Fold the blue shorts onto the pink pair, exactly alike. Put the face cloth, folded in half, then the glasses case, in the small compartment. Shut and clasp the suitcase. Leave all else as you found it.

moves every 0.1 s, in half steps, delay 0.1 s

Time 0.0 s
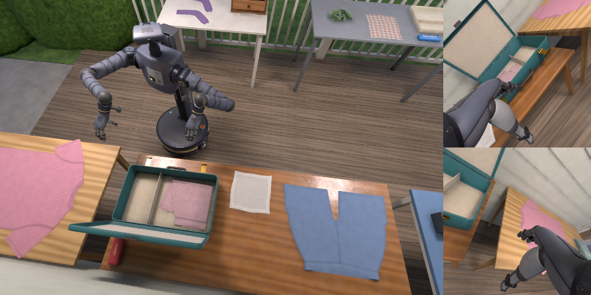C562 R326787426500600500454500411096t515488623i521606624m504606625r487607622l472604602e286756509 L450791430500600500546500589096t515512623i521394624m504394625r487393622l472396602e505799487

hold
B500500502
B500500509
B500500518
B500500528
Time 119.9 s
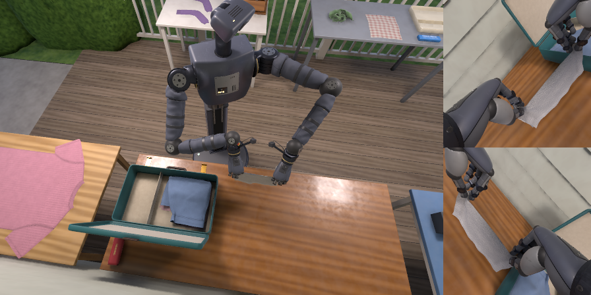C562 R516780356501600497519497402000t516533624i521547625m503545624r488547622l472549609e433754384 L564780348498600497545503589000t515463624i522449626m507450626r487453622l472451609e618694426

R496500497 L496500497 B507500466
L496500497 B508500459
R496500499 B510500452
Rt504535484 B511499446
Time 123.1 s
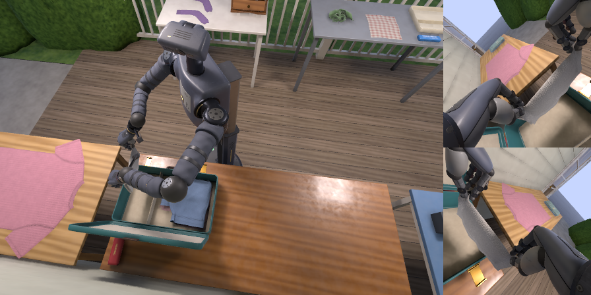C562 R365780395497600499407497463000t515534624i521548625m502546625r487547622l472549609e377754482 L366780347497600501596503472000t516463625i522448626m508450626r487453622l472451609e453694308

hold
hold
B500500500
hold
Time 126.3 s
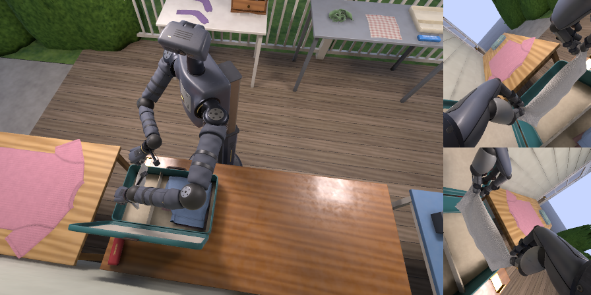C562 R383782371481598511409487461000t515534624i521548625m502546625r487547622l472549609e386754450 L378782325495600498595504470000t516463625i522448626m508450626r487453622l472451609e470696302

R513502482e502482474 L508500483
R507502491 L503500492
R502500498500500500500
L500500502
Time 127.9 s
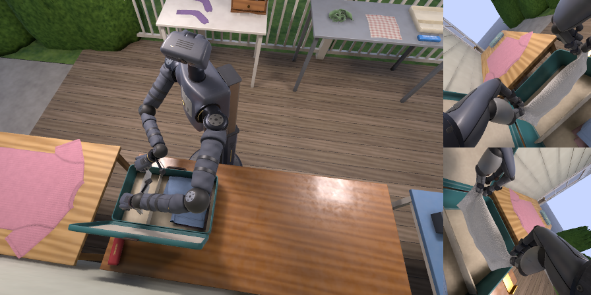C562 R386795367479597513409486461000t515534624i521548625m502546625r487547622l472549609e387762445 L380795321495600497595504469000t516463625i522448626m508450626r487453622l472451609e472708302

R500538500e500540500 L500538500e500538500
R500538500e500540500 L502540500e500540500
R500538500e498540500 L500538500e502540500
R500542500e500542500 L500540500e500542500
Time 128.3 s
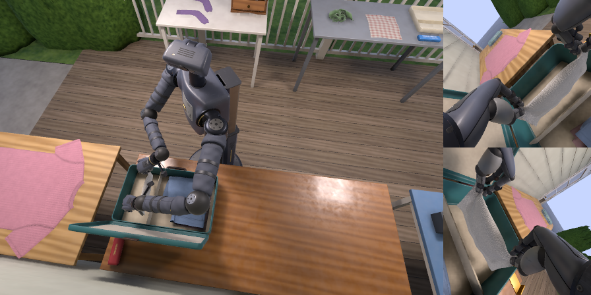C562 R386804367479597513409486461000t515534624i521548625m502546625r487547622l472549609e387771445 L380804321495600497595504469000t516463625i522448626m508450626r487453622l472451609e472717302

R502540502e500542500 L500540500e500542500
R502540502e500542500 L500542502e500542500
R500536500e498540500 L500536502e502540500
R500528500e496534497 L500526500e504534499
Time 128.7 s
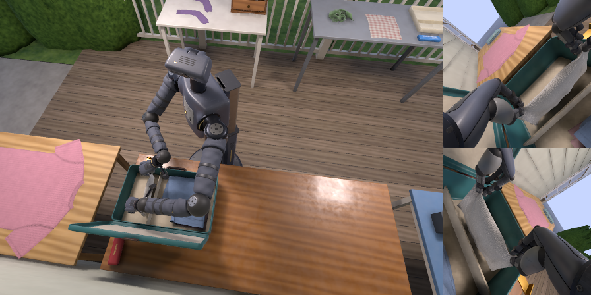C562 R386812367479597512409486461000t515534624i521548625m502546625r487547622l472549609e387780445 L380813321495600497595504469000t516463625i522448626m508450626r487453622l472451609e472726302

R500512500e496518497
hold
L500498502
L502502502
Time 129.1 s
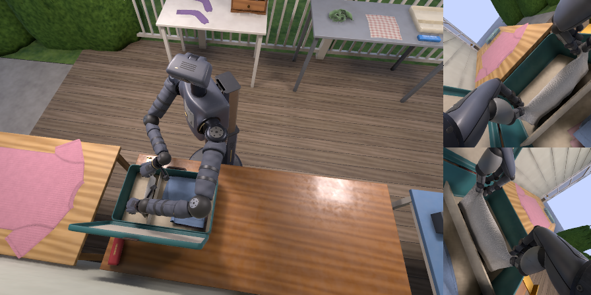C562 R386816367479597513409486461000t515534624i521548625m502546625r487547622l472549609e386784444 L380816321495600497595504469000t516463625i522448626m508450626r487453622l472451609e473730302

hold
hold
hold
hold
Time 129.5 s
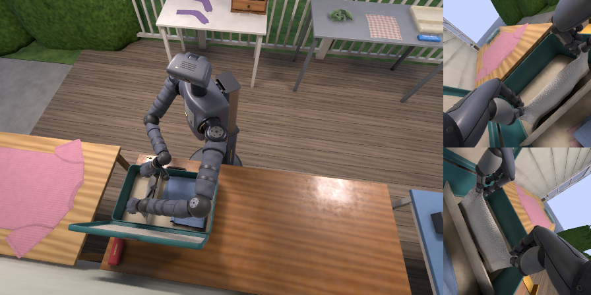C562 R386816367479597513409486461000t515534624i521548625m502546625r487547622l472549609e387784444 L380816321495600497595504469000t516463625i522448626m508450626r487453622l472451609e473730302

hold
hold
hold
hold
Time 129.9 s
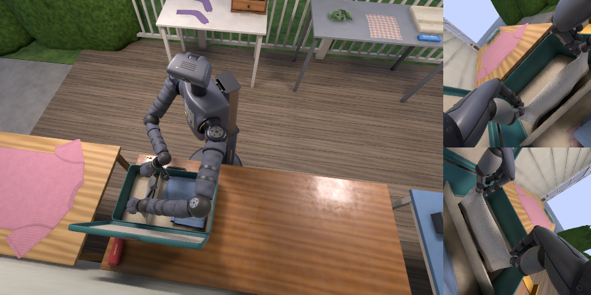C562 R386816367479597513409486461000t515534624i521548625m502546625r487547622l472549609e387784444 L380816321495600497595504469000t516463625i522448626m508450626r487453622l472451609e473730302

hold
hold
hold
hold
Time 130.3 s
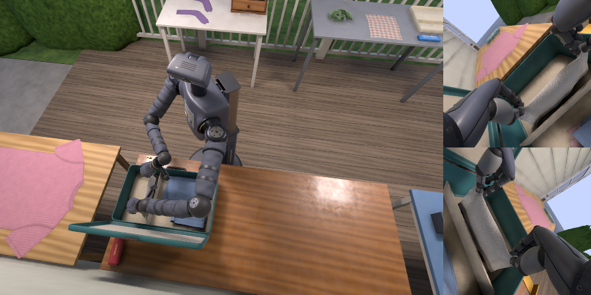C562 R386816367479597513409486461000t515534624i521548625m502546625r487547622l472549609e387784444 L380816321495600497595504469000t516463625i522448626m508450626r487453622l472451609e473730302

hold
hold
hold
hold
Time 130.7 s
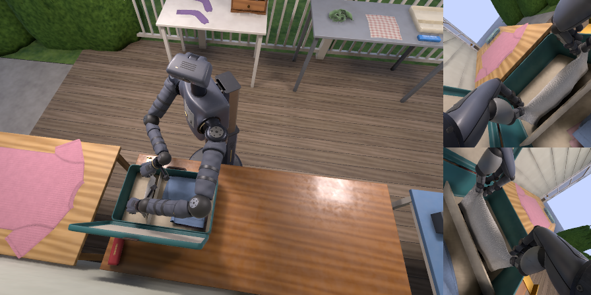C562 R386816367479597513409486461000t515534624i521548625m502546625r487547622l472549609e387784444 L380816321495600497595504469000t516463625i522448626m508450626r487453622l472451609e473730302

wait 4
R504504499 L504504499
R508510499e499494496 L510510499
R508516499e495492495 L510516499
R504520501e494492497 L504522499
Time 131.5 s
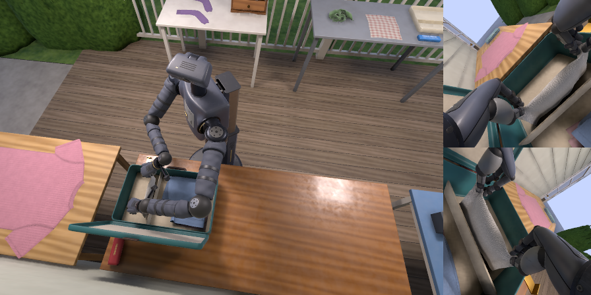C562 R387817367479597513409486461000t515534624i521548625m502546625r487547622l472549609e387784444 L381817321495600497595504469000t516463625i522448626m508450626r487453622l472451609e473731301

R494526501e488490500 L494526499
R484526502e481484504 L486526502
R479524503500500500500 L479524503
R477520503 L479522505
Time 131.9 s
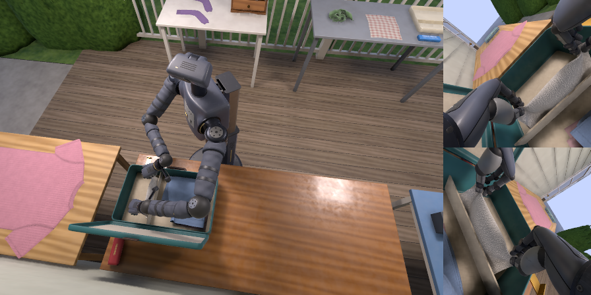C562 R386822367479597513409485461000t515534624i521548625m502546625r487547622l472549609e384781444 L380822321495600497595504469000t516463625i522448626m508450626r487453622l472451609e471733302

R477520505 L477520503
R477520505 L477520503
R475520503 L475520505
R475520503 L475520503
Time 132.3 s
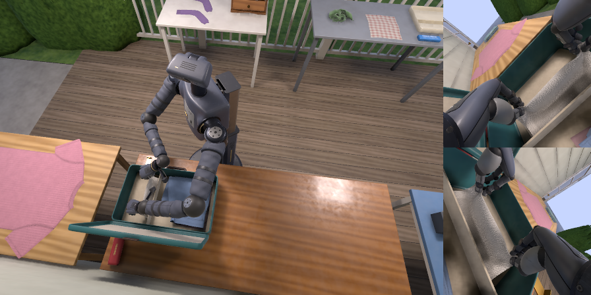C562 R381827368479597513409485461000t515534624i521548625m502546625r487547622l472549609e383782446 L375827321495600497595504469000t516463625i522448626m508450626r487453622l472451609e466737304

R475520505 L475518503
R477520505 L477520503
R477518503 L475518503
R475520503 L475520503
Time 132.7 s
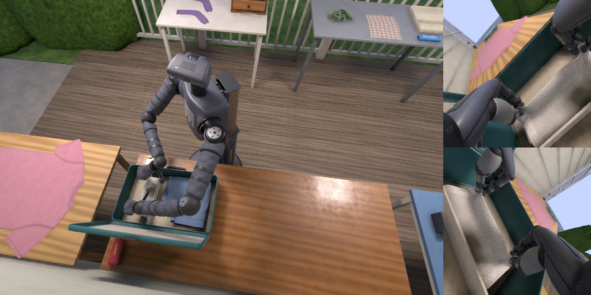C562 R375831368479597513409485461000t515534624i521548625m502546625r487547622l472549609e382782449 L370831322495600498595504469000t516463625i522448626m508450626r487453622l472451609e460741306

R475520503 L475520503
R475520505 L477520505
R477516503 L479518503
R481514504 L481514504
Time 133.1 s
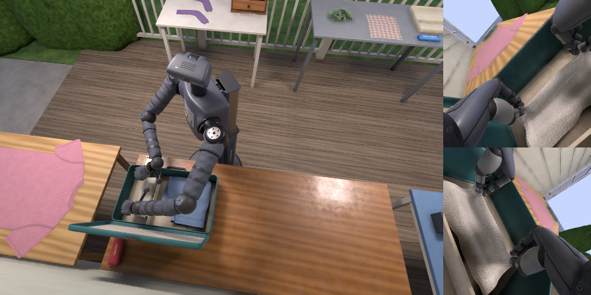C562 R370836369479597513409485461000t515534624i521548625m502546625r487547622l472549609e381783451 L364836323496600498595504469000t516463625i522449626m508450626r487453622l472451609e456746308

R486512502 L486512502
R490510501 L488508502
R494504501 L494504501
L498500500
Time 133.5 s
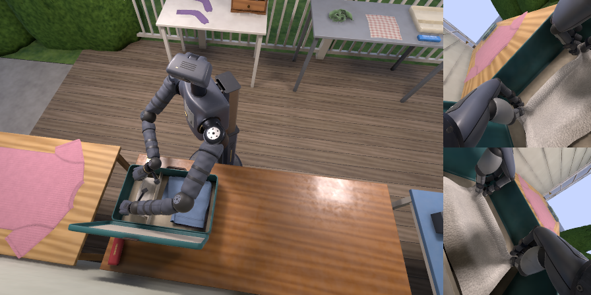C562 R366838369479597513409485461000t515534624i521548625m502546625r487547622l472549609e381783451 L361838323495600498595504469000t516463625i522449626m508450626r487453622l472451609e453749311

hold
L500500500
L500500500
R504494501 L504494501
R510488499 L508486499
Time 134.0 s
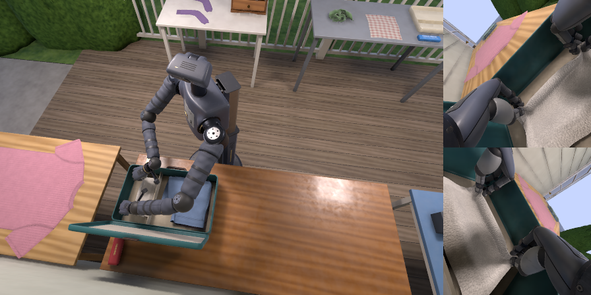C562 R366838369479597513409485461000t515534624i521548625m502546625r487547622l472549609e381783452 L361839323495600497595504469000t516463625i522449626m508450626r487453622l472451609e452750311

R514480498 L514480498e510474489
R521476497 L521476497
R523472497 L523472497
R525472497 L525472497
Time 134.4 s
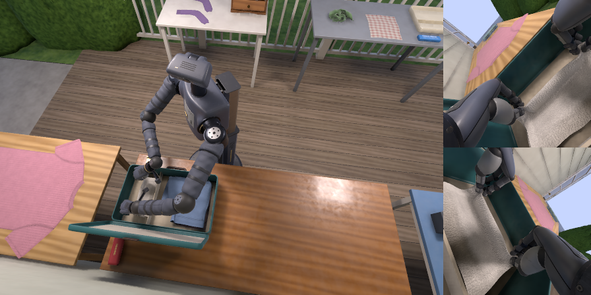C562 R370834369479597513409485461000t515534624i521548625m502546625r487547622l472549609e381783451 L364834323495600497595504469000t516463625i522449626m508450626r487453622l472451609e455745309

R527470498 L527470498
R527470498 L527470498
R525470497 L527470498
R525470497 L525470497
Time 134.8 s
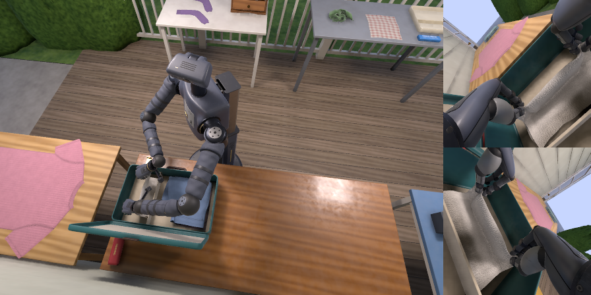C562 R375828368479597512409485461000t515534624i521548625m502546625r487547622l472549609e381782449 L370828322495600497595504469000t516463625i522449626m508450626r487453622l472451609e460739305

R527470498 L527470498
R527470496 L527470498
R527474496e496482481 L529474498e527476492
R529478496e493474479 L529478496
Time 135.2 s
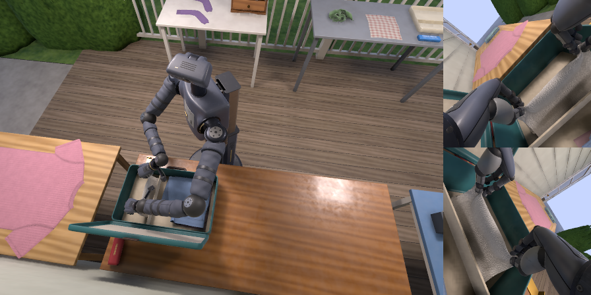C562 R381821367479597512409485461000t515534624i521548625m502546625r487547622l472549609e382782446 L375821321495600497595504469000t516463625i522449626m508450626r487453622l472451609e467734303

R531486498e499482480 L529484496
R529492498e508496485 L529490498
R525494497 L525494497
R521496497 L518496498
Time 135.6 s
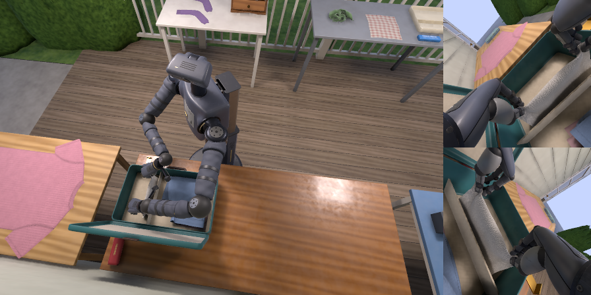C562 R387818367479597513409485461000t515534624i521548625m502546625r487547622l472549609e382778443 L382818321495600497595504469000t516463625i522449626m508450626r487453622l472451609e473731302

L510500499
hold
hold
hold
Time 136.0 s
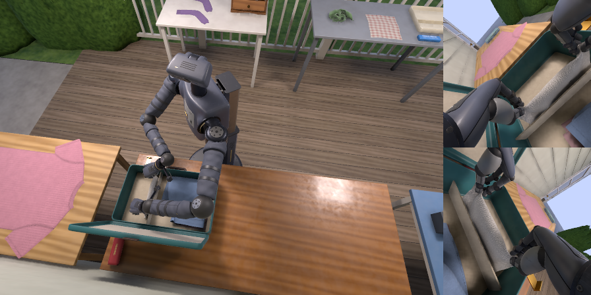C562 R389818366479597513409485461000t515534624i521548625m502546625r487547622l472549609e384779441 L383818320495600497595504469000t516463625i522449626m508450626r487453622l472451609e476731301

hold
hold
R506496501 L506494499
R512490500 L510490499
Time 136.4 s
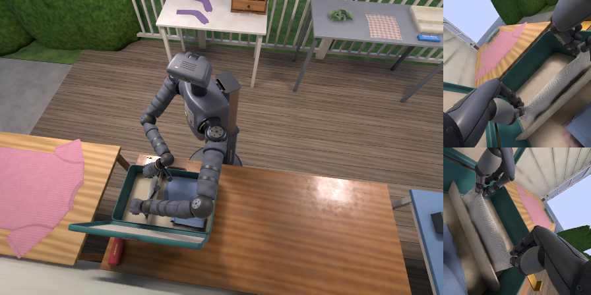C562 R389818366479597513409485461000t515534624i521548625m502546625r487547622l472549609e384779441 L384818320495600497595504469000t516463625i522449626m508450626r487453622l472451609e475731301

R516490498 L514488498
R514494498 L514494498
R508504499 L508506501
R500516500 L500516502
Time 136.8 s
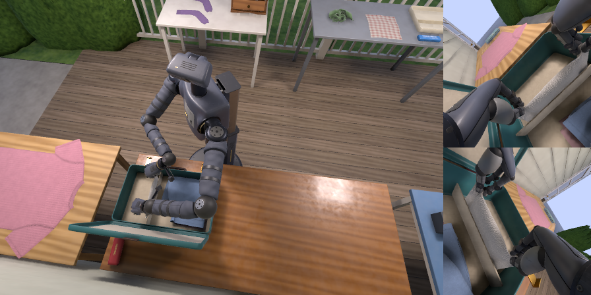C562 R392816366479597513409485461000t515534624i521548625m502546625r487547622l472549609e385779440 L386816320495600497595504469000t516463625i522449626m508450626r487453622l472451609e479730301

R492520501 L494520501
R490518503 L490516501
R485510504 L486510502
R479504503 L479506503
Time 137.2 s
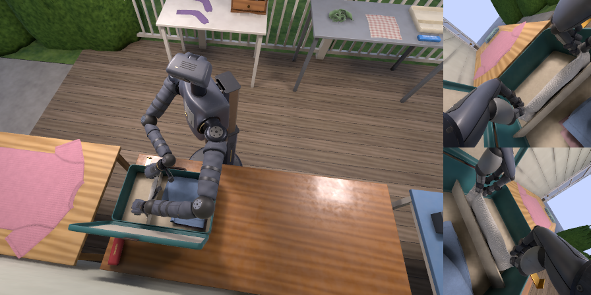C562 R391820366479597513409485461000t515534624i521548625m502546625r487547622l472549609e385780441 L385820320495600497595504469000t516463625i522449626m508450626r487453622l472451609e477731301

R473502502 L475502505
R471504504 L471502504
R473504504 L473502502
R475502505 L475504503
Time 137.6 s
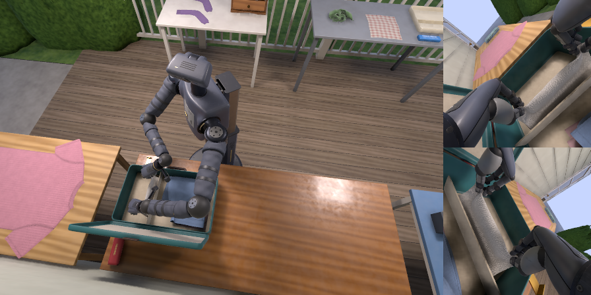C562 R385821367479597513409485461000t515534624i521548625m502546625r487547622l472549609e383779443 L379821321495600497595504469000t516463625i522449626m508450626r487453622l472451609e472733302

R475502503 L477504503
R477504503 L477504505
R479504503e487492506 L477504503
R481504504 L479504503
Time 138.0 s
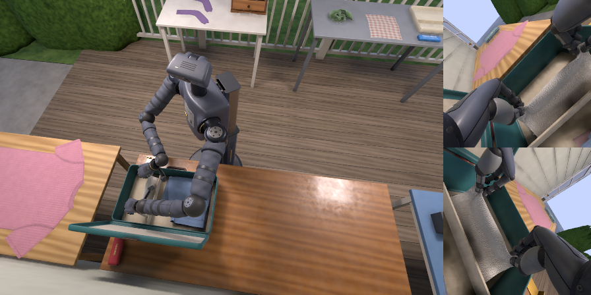C562 R380822368479597513409486461000t515534624i521548625m502546625r487547622l472549609e381779446 L374822322495600497595504469000t516463625i522449626m508450626r487453622l472451609e467734303

R483502504 L486502502
R490502503 L490500501
L494500501
R498500500 L498500500
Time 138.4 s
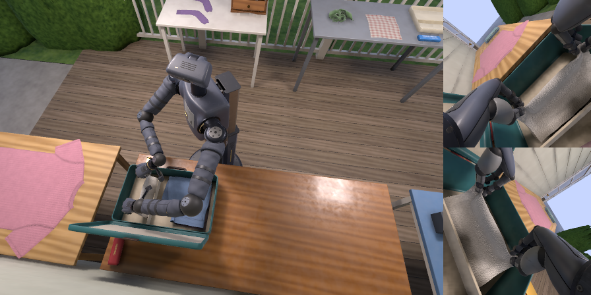C562 R377823368479597513409485461000t515534624i521548625m502546625r487547622l472549609e379778447 L371823322495600497595504469000t516463625i522449626m508450626r487453622l472451609e464735304

hold
hold
hold
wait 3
R500496500 L498496500e494492501
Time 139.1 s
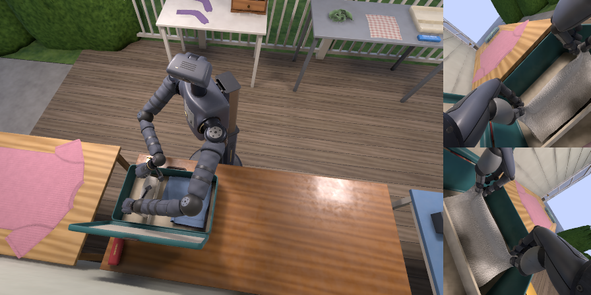C562 R377823368479597513409485461000t515534624i521548625m502546625r487547622l472549609e379778447 L371823322495600497595504469000t516463625i522449626m508450626r487453622l472451609e464736304

R498490500 L498490502
R494486501 L494486501
R492486503 L492486501
R490490503 L490490503
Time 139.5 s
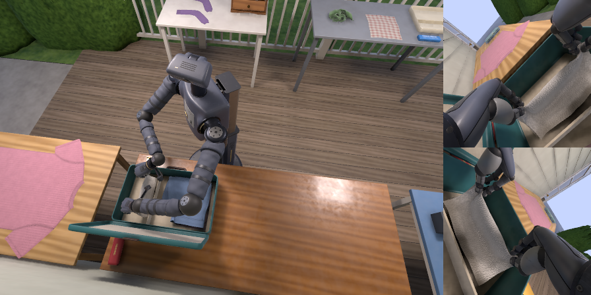C562 R376820368479597513409485461000t515534624i521548625m502546625r487547622l472549609e378777447 L370821322495600497595504469000t516463625i522449626m508450626r487453622l472451609e463734304

R488496502 L488496502
R486502502 L486500502
R486504502 L486502502
R486506502 L486506502
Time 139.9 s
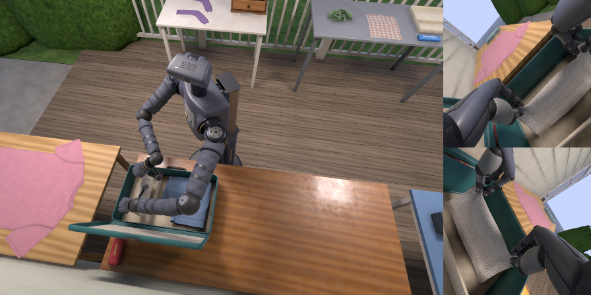C562 R373820368479597513409485461000t515534624i521548625m502546625r487547622l472549609e377777448 L367820322495600497595504469000t516463625i522449626m508450626r487453622l472451609e461734305

R486508502 L486510502
R488508502 L488510502
R492508503 L490508501
R496506501 L496504501
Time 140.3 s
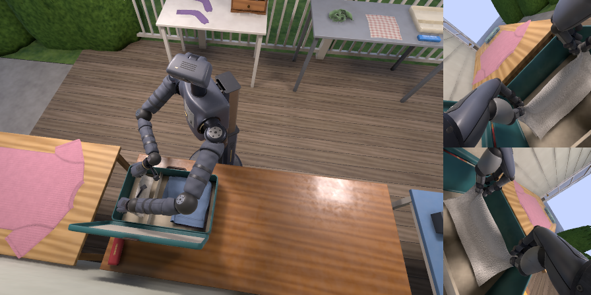C562 R370822369479597513409485461000t515534624i521548625m502546625r487547622l472549609e376777449 L364822323495600497595504469000t516463625i522449626m508450626r487453622l472451609e458736306

hold
hold
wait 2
R496502501 L496502499
R494506501 L494506501
